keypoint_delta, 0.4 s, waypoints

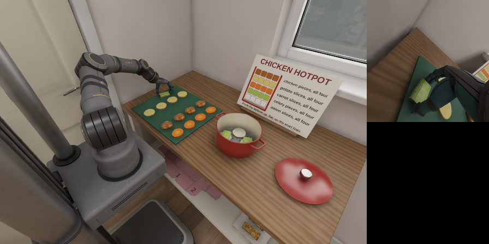R -136 601 930, 0 100 0, 92 0 40, 64, tips 12 1 105, 18 77 106, 4 78 106. Base. Camera 625, -3 67 74, 100 4 0

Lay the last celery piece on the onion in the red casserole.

R499504500505499503496499499t500501500i500499500m500498500 B500500500
